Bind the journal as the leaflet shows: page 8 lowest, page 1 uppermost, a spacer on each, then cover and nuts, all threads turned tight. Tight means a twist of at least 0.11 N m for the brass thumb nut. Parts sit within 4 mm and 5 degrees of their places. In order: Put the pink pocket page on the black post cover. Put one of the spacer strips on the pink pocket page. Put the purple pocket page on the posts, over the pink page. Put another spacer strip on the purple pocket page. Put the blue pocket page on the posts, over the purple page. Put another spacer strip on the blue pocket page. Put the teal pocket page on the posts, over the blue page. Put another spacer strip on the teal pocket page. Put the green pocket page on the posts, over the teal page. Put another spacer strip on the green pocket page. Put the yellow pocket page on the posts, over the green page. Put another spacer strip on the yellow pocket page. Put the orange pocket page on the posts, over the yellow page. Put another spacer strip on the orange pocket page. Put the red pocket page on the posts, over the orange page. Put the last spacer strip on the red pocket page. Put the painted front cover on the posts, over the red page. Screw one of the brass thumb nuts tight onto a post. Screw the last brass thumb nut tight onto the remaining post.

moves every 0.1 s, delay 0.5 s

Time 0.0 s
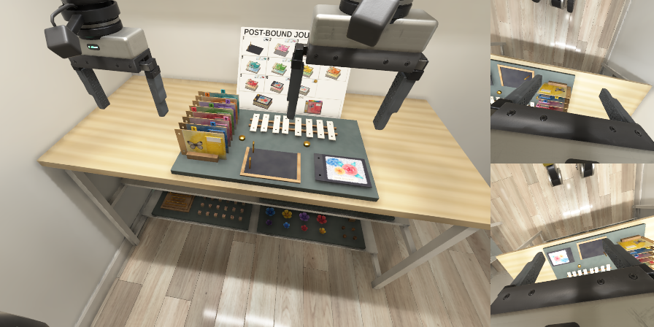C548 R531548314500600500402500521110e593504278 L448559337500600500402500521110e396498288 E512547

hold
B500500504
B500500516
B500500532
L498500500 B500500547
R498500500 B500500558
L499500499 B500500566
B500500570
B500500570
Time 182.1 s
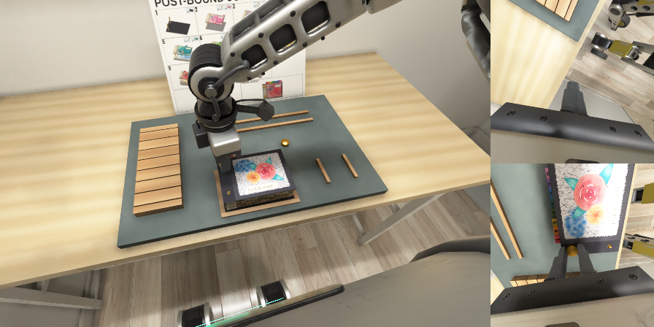C555 R488600320500600500533500406021e550508319 L418565271500600500545500411000e370525219 E485554

R500500500500496500500
R500500500500477500500e500500500
R500500500500457500500
R500500500500448500500
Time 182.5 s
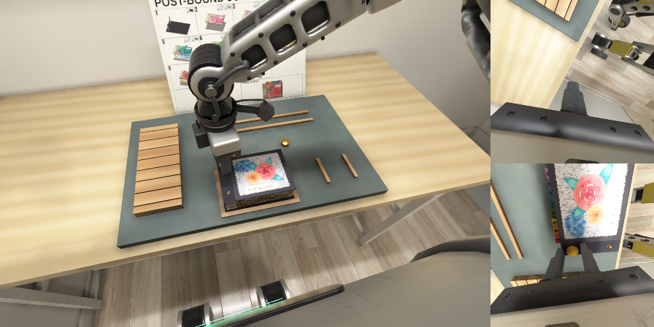C555 R488600320500600500533500406027e550508319 L418565271500600500545500411000e370525219 E485554

R500500500500446500500
R500500500500445500500
R500500500500445500500
R500500500500445500500e502503501
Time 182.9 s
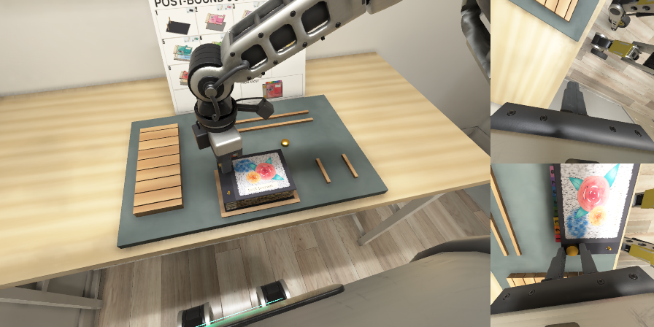C555 R488600320500600500554500416027e550508319 L418565271500600500545500411000e370525219 E485554

R500500500500445500500
R499500500500445500500
R500500500500445500500
R500500500500445500500
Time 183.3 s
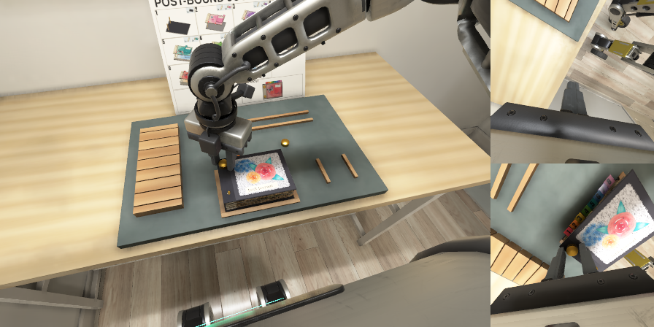C555 R488600320500600500598500481027e552512320 L418565271500600500545500411000e370525219 E485554

R500500500500445500500
R500500500500445500500e501501500
R500500500500445500500
R500500500500445500500
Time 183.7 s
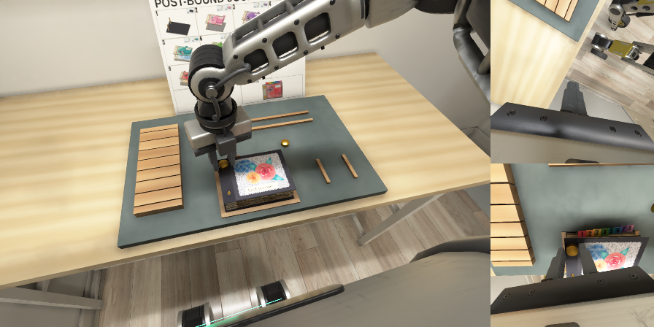C555 R488600320500600500581500558027e553514321 L418565271500600500545500411000e370525219 E485554

R500500500500445500500
R500500500500445500500
R500500500499445500500e500501500
R500500500499445500500
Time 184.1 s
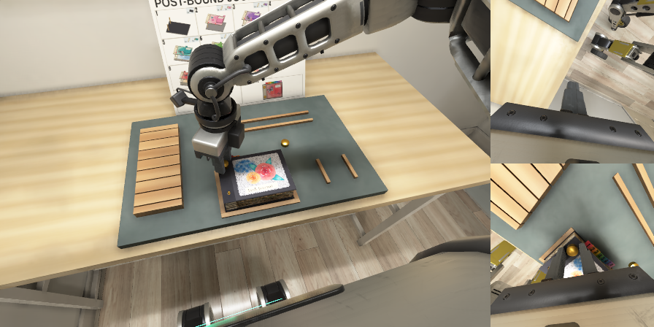C555 R488600320500600500513500599027e553515321 L418565271500600500545500411000e370525219 E485554

R500500500500449500500
R500500500500468500500
R500500500500488500500
hold
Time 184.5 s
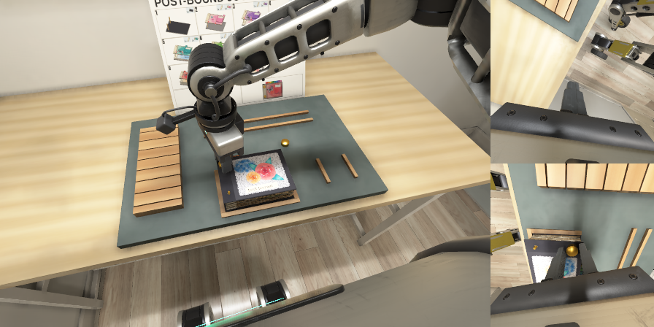C555 R488600320500600500437500577027e554517321 L418565271500600500545500411000e370525219 E485554

hold
R500500500500501500473
hold
R500500500500500500500
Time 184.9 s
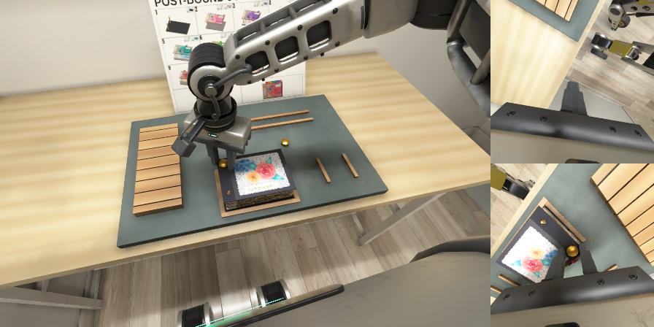C555 R488600320500600500404500529027e554517321 L418565271500600500545500411000e370525219 E485554

hold
R500500500500504500500
R500500500500523500500
R500500500500543500500
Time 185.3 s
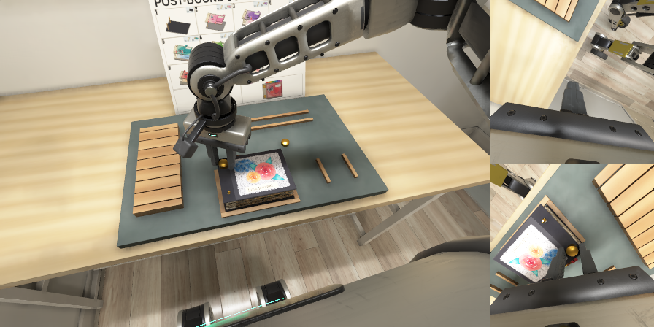C555 R488600320500600500404500529021e554517321 L418565271500600500545500411000e370525219 E485554

R500500500500552500500e498494499
R500500500500554500500
R500500500500555500500
R500500500500555500500
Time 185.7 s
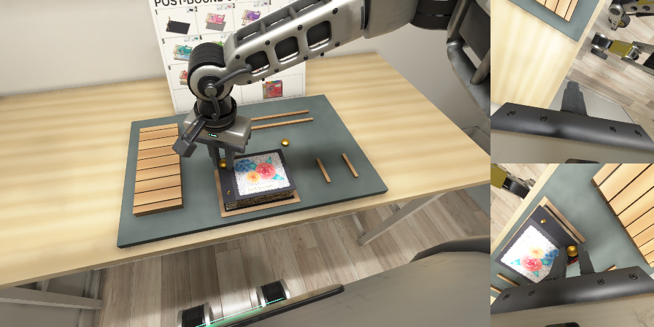C555 R488600320500600500409500542021e554517321 L418565271500600500545500411000e370525219 E485554

R500500500500555500500
R500500500500555500500
R500500500500555499500
R500500500500555499500e496493499
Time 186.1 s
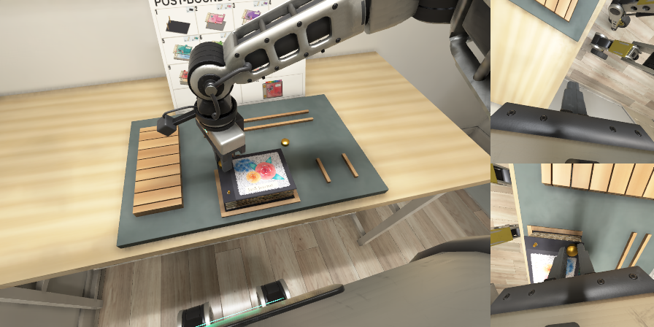C555 R488600320500600499466500594021e554515321 L418565271500600500545500411000e370525219 E485554

R500500500500555500500
R500500500501556500500
R500500500500556499500
R500501500500556499500
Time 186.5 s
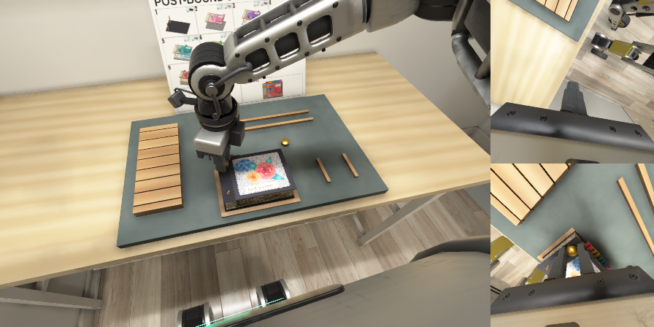C555 R488600320500600500545500589021e553515321 L418565271500600500545500411000e370524219 E485554

R500501500500555500500e497494499
R500501499500555500500
R499501500500556500500
R500501500500556500500
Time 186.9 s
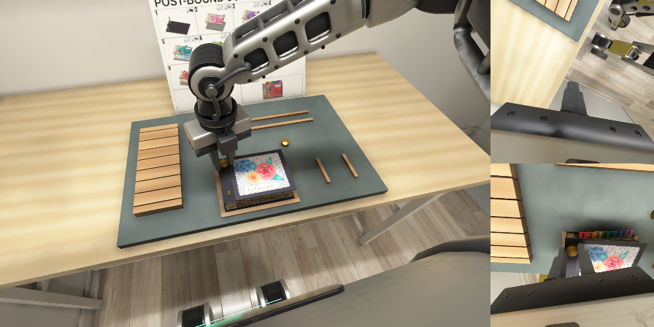C555 R488600320500600500596500528021e552513320 L418565271500600500545500411000e370525219 E485554

R500501500500556500500e496493498
R500500500500552500500
R500500500500533499500
R500500500500513500500
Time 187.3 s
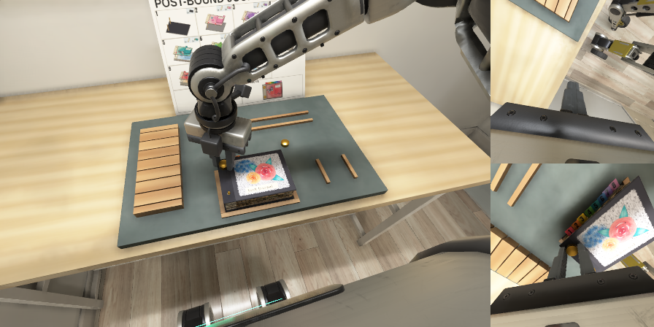C555 R488601320500600500587499450021e551511320 L418565271500600500545500411000e370525219 E485554

hold
hold
R501500500500500499510
R501500500500500499509
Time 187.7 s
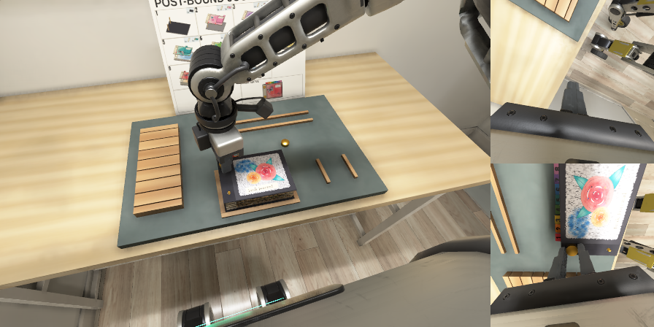C555 R488601320500600500536500407021e549508319 L418565271500600500545500411000e370525219 E485554

R500500500500500500500
hold
R500499500
R500494500500499500500
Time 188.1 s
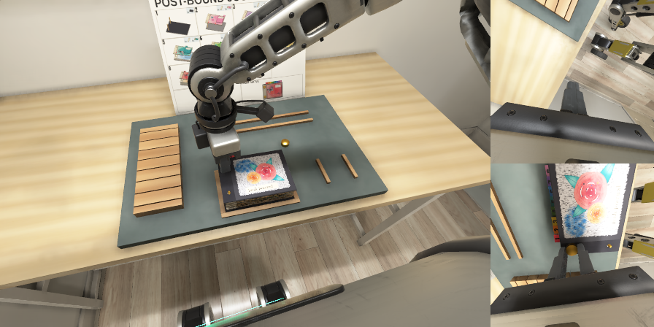C555 R488601320500600500533500406031e549508319 L418565271500600500545500411000e370525219 E485554

R501488501500496500504
R504486503500486500500
R508487506500474500500
R512492509500462500500
R516496511500455500500
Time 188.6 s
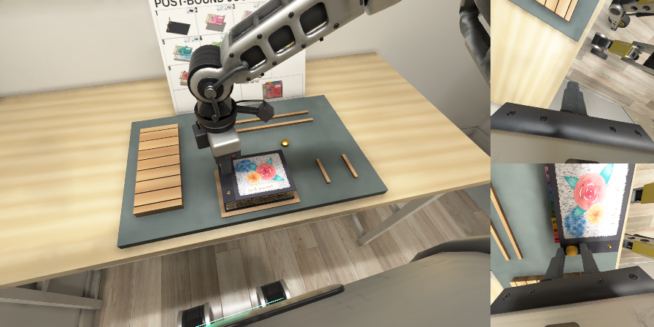C555 R488600320501600500534500406030e550508319 L418565271500600500545500411000e370525219 E485554

R518498512500452500500
R520499513500452500500e521504499
R520500513500452500500e521504498
R521500514500451500500e520506498
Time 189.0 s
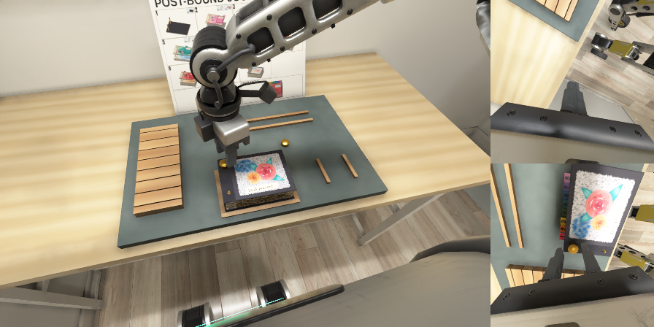C555 R491594322501600500565500424034e555507319 L418565271500600500545500411000e370525219 E485554

R521500514500451500500e522505497
R522501515500452500500
R522503515500452500500
R521503514500451500500
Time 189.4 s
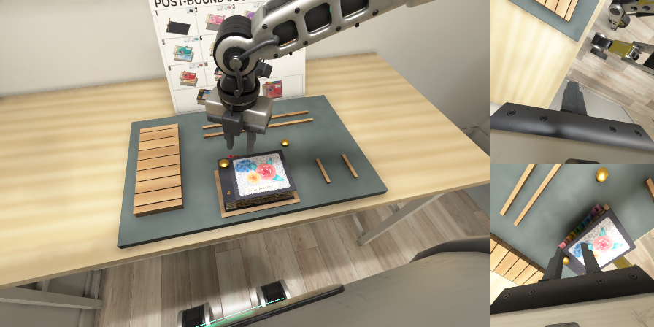C555 R499594327500600500599500484034e564509318 L418565271500600500545500411000e370525219 E485554

R520504513500451500500
R520505513500451500500e514505496
R519506513500451500500
R518506513500452500500
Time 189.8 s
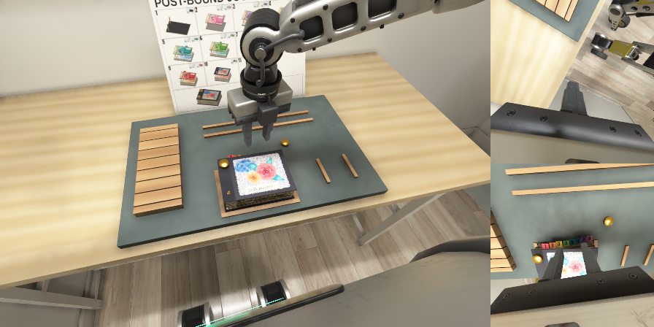C555 R509594334500600500585500553034e573512317 L418565271500600500545500411000e370525219 E485554

R516507511500452500500
R515509510500452500500
R514512509500457500500e507507498
R512514508500465500500e504506499
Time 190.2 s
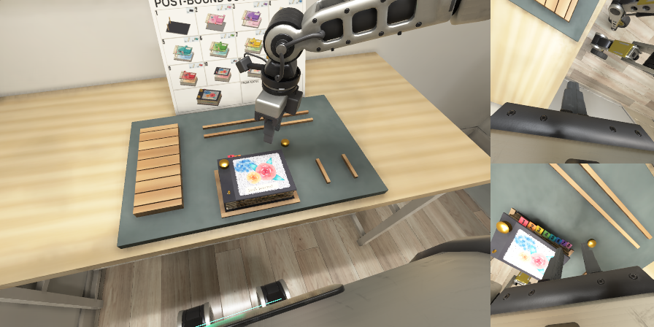C555 R517596339500600500528500596034e580515315 L418565271500600500545500411000e370525219 E485554

R508513505500479500500
R504510503500491500500
R502505501
hold
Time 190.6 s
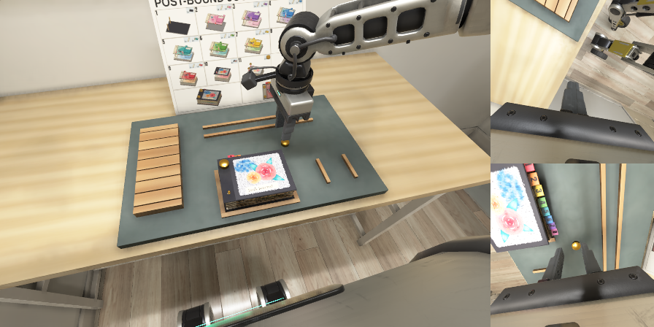C555 R524600344500600500461500592034e584519314 L418565271500600500545500411000e370525219 E485554

R500500500
hold
hold
hold
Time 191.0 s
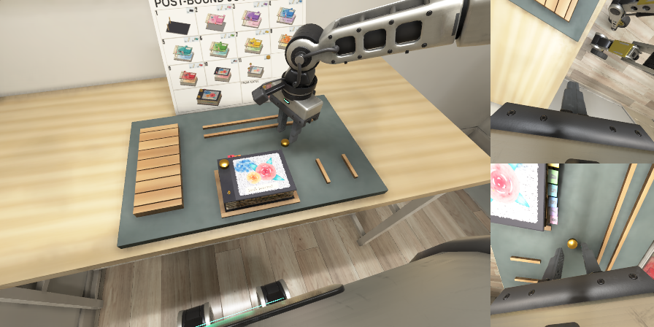C555 R527605345500600499444501583034e585520314 L418565271500600500545500411000e370525219 E485554

R499507500
R499514500
R500517500
R500516500
R500510500501500501500
R500504500501500501466
R500500500
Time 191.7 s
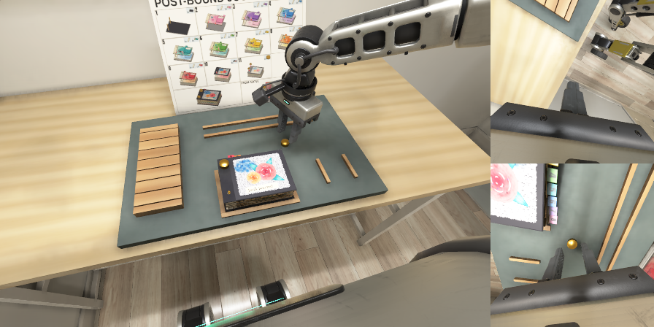C555 R526607345500600499444501583034e584522315 L418565271500600500545500411000e370525219 E485554

hold
hold
R500498500500499500500
R499493499500495500500
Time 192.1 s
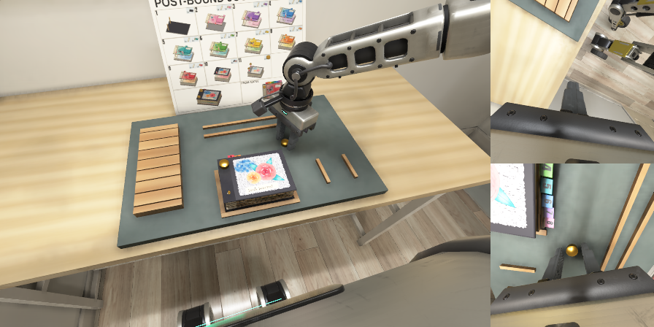C555 R526612345499600500444500583034e584524315 L418565271500600500545500411000e370525219 E485554

R497486497500489500500
R494478493500477500500
R490474488500464500500
R486475482500456499500e496485500
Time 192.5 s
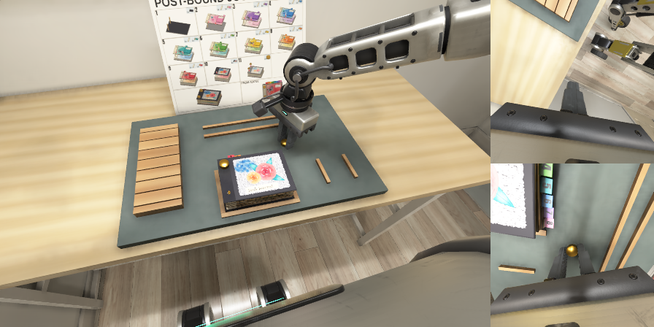C555 R526612345499600500443499582021e583524315 L418565271500600500545500411000e370525219 E485554

R482480477500453499500
R478484473499452500500
R476487471499451500500
R474490469500451500500
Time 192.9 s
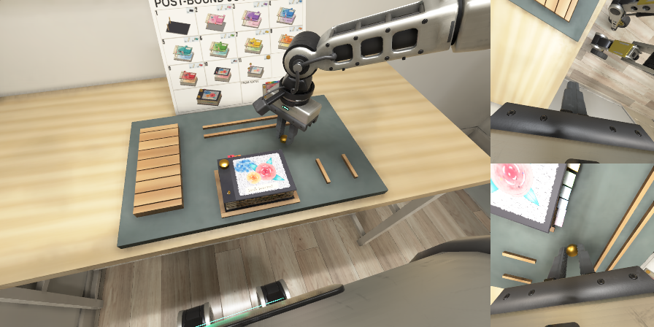C555 R524603342499600500419499559021e585520314 L418565271500600500545500411000e370525219 E485554

R473492467500452500500e481492506
R472495466500452500500e476493507
R472497466500452500500e474496507
R474500467499451500500e473500507
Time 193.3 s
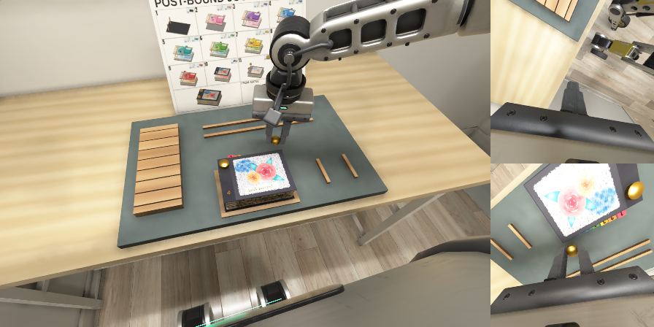C555 R515596331500600500400500492021e581516315 L418565271500600500545500411000e370525219 E485554

R475502470499453500500e472502506
R477505473500459500500e471502505
R480507476500467500500
R487507483500480501500
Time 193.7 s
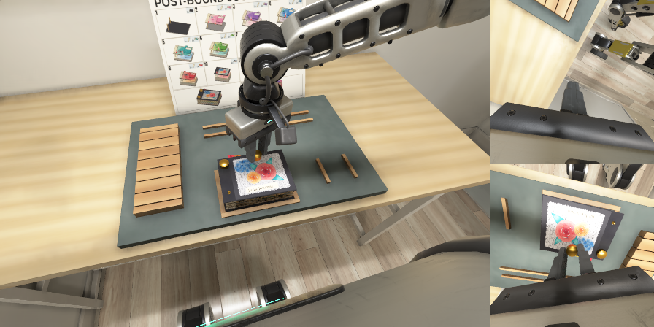C555 R503593317500600500431500428021e571514318 L418565271500600500545500411000e370525219 E485554

R493506491500492501500
R498504497
hold
hold
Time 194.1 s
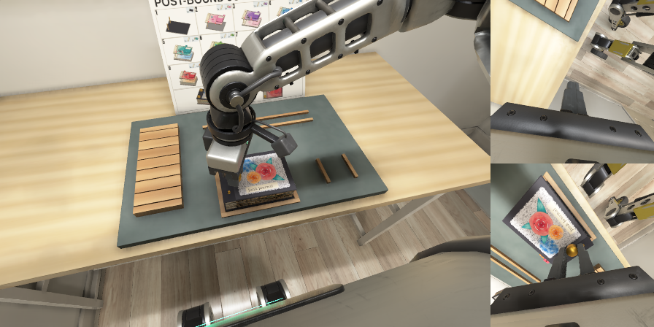C555 R493595305501600500485500401021e558515321 L418565271500600500545500411000e370525219 E485554

hold
hold
R500502500
R501505500
